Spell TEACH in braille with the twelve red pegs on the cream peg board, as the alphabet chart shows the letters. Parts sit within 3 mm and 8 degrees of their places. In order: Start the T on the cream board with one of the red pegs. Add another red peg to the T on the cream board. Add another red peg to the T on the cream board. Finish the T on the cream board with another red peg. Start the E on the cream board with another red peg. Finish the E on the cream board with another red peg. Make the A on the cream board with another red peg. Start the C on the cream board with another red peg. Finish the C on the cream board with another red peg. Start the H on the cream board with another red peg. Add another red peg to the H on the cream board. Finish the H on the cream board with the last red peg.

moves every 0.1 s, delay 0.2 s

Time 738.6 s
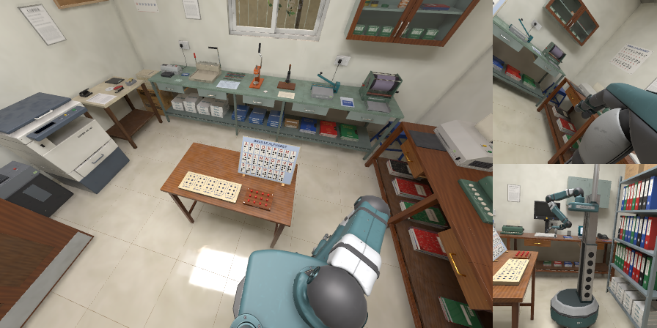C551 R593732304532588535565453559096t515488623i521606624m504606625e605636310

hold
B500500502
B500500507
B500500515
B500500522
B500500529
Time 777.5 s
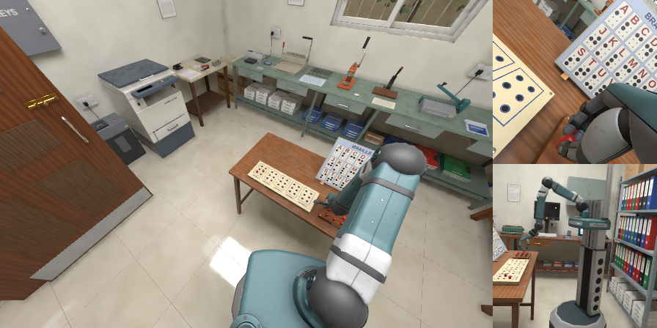C551 R607717354500600500554500584008t515535624i522557625m505557625e588577314

R455500538500487501500
R455499538500488501500
R455499538500488500500
R456500537501489500500
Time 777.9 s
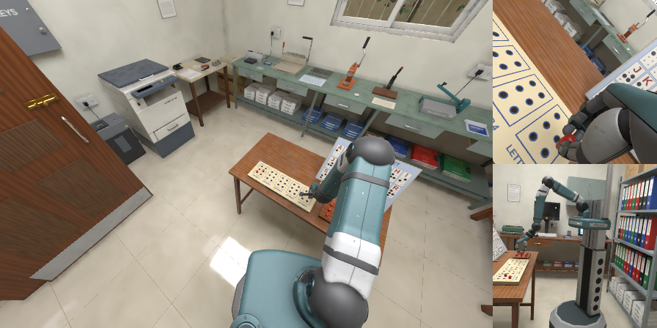C551 R589717370500600500537500593008t515535624i522557625m505557625e576579322

R456500537501489500500
R455500537500490500500
R456499538500490501500
R456499537500491500500
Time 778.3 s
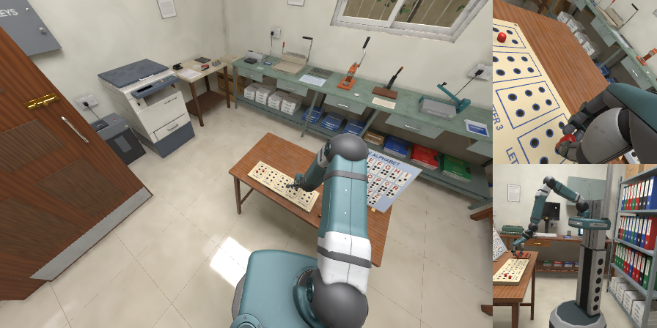C551 R571717385501600500520500598008t515535624i522557625m505557625e564581327

R456500536501491500500
R456500537501491500500
R456500537500492500500
R456500537500492500500
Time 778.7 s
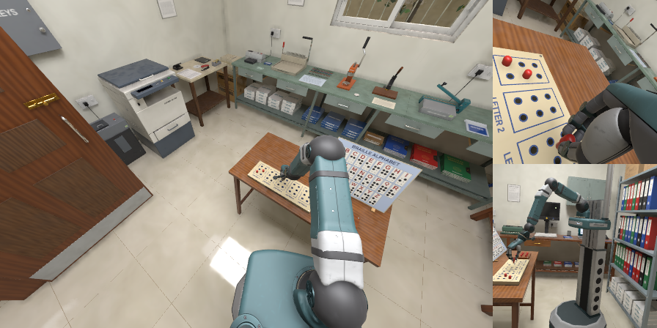C551 R553717401500600500507500600008t515535624i522557625m505557625e553586331

R456499536501493500500
R457500535501493501500
R461501533501494500500
R466504528500495500500
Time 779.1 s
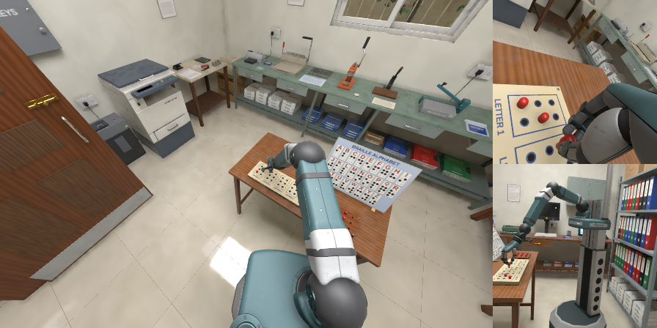C551 R534717417500600500495500600008t515535624i522557625m505557625e543594334

R475505521500497500500
R484506513501498500500
R492507507
R497508502
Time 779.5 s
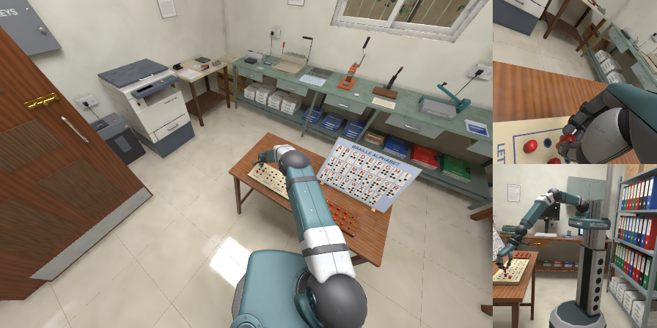C551 R522719428500600499489501599008t515535624i522557625m505557625e537605336

hold
hold
hold
R500507501
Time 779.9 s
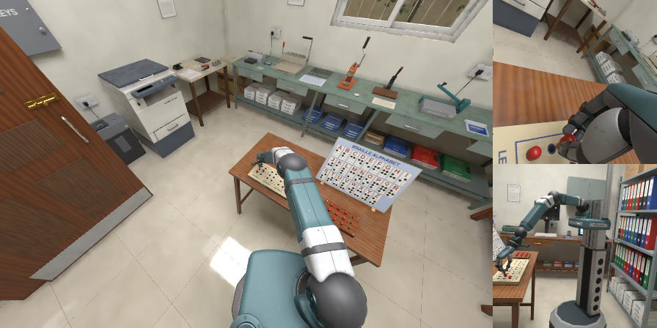C551 R521722429500600500488500599008t515535624i522557625m505557625e536610336

R500513502
R500515501
R500512500
R500507500
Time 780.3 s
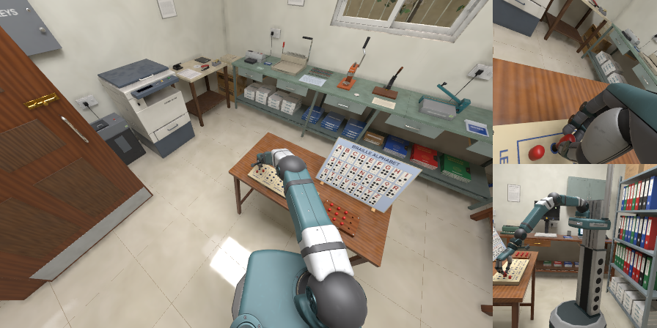C551 R520725430500600500488500599008t515535624i522557625m505557625e536613336

hold
hold
hold
R501506499500500500500t501506499i499496499m500497499
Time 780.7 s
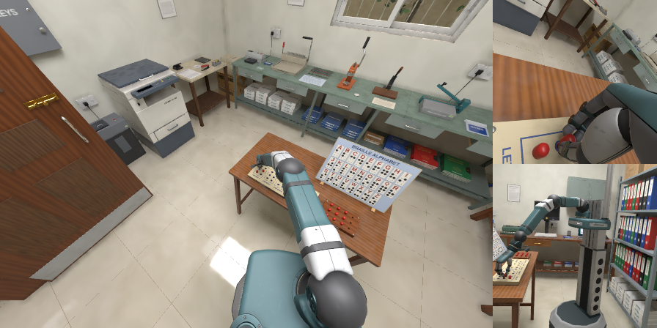C551 R520728430500600500488500599008t515535624i522557625m505557625e536616337

R501510499t500499500i500499500m500499500
R500508500t500498500i500502500m500502500
Rt500496500i500504500m500504500
R500500500
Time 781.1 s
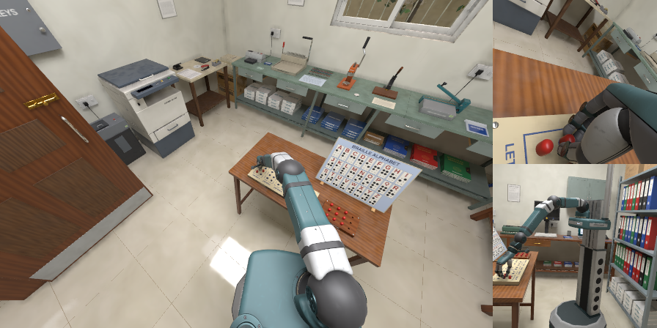C551 R521730430500600500488500599010t516533624i521558626m504558626e536618336

R500500500t500499500i500504500m500504500
Rm500503500
R500499501
R500490501
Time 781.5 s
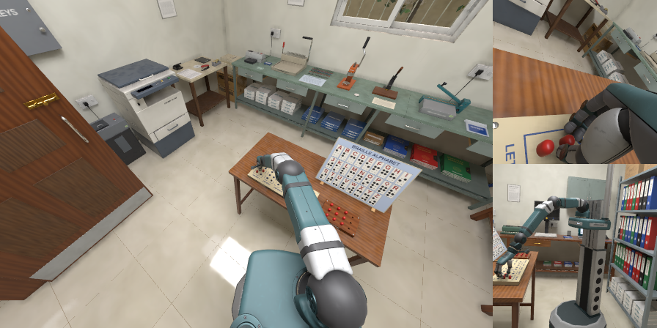C551 R521730430500600500488500599017t515530624i521563625m504562625e536619336

R501481500t500499500
R504474498500501500500
R509475493t500497500i500502500m500502500
R523482484500503500500
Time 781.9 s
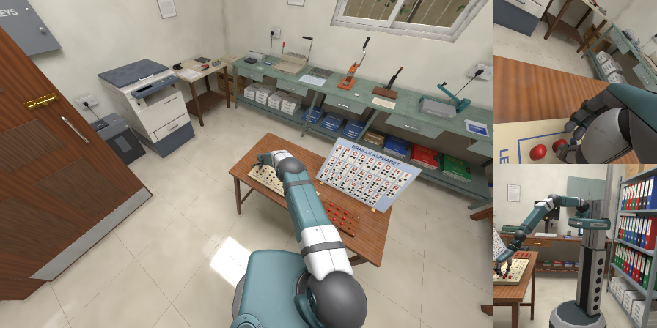C551 R521725430500600500488500599018t515530624i522564625m504564625e536615336

R537491475500506500500
R545497471500507500500
R546499470499507500500
R545500470499508500500
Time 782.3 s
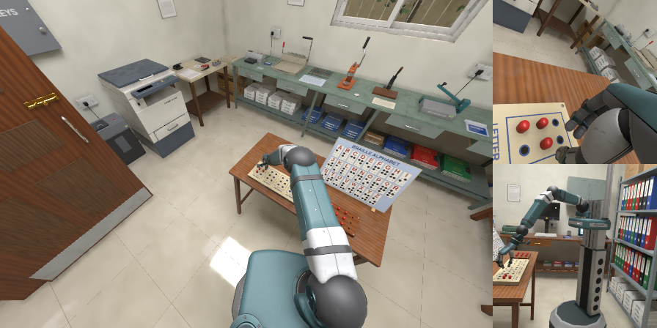C551 R532719422500600501494499600023t515528624i522565625m504565625e540601336

R545500470499508500500
R546501470500508500500
R546501470500509500500
R546500471499509500500
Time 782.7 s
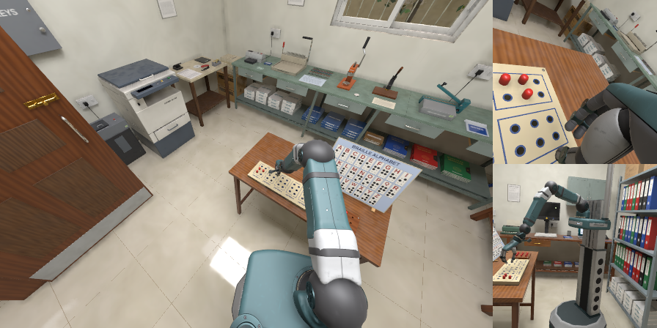C551 R551719409500600500506500600023t515528624i522565625m504566625e549592333

R546500471499509500500
R547500470500509500500
R546500469500510500500
R546500470500510500500
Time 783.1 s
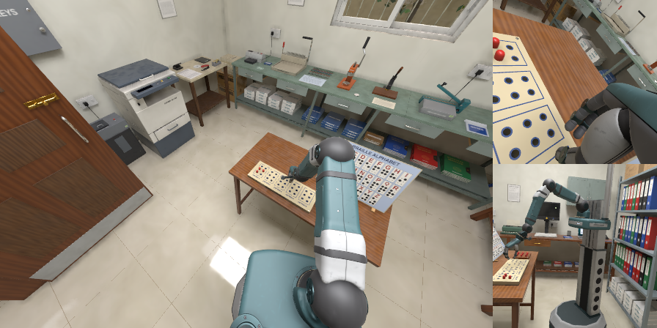C551 R570719397500600500520500598023t515528624i522565625m504566625e560587331

R547500470499510500500
R547500470499510500500
R546500470500511500500
R546500469500511500500
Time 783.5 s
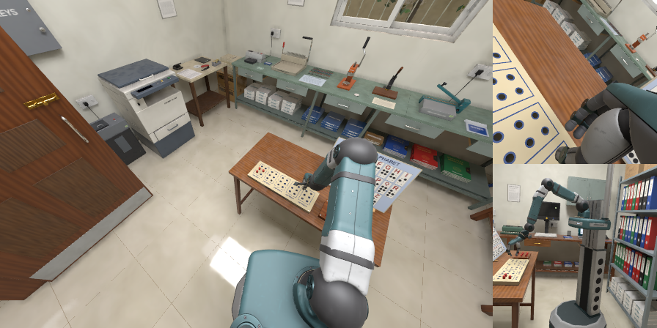C551 R589719384500600500534500594023t515528624i522565625m504566625e571584326

R547500469500511499500
R547500469500511499500
R547500469500511500500
R546500469499511500500
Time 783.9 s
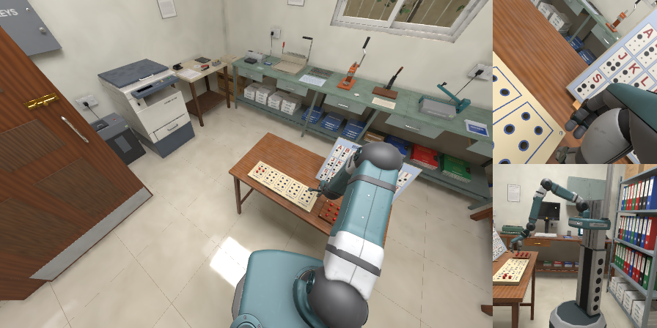C551 R608719371500600501549499587023t515528624i522565625m504566625e582582321

R546500469499511500500
R546501469500512500500
R545502469500511500500
R538505474500509499500
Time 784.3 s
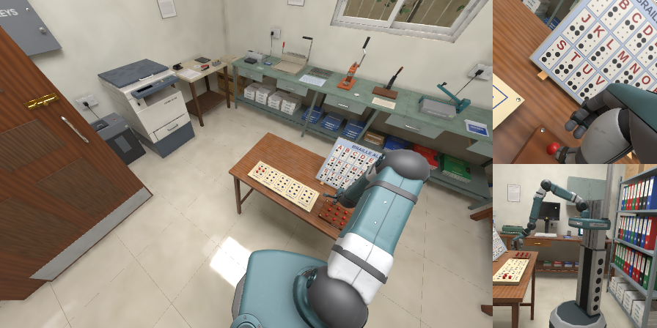C551 R627719358500600500563500578023t515528624i522565625m504566625e593582313

R529507481500507499500
R518506488500504500500
R510503493500502500500
hold
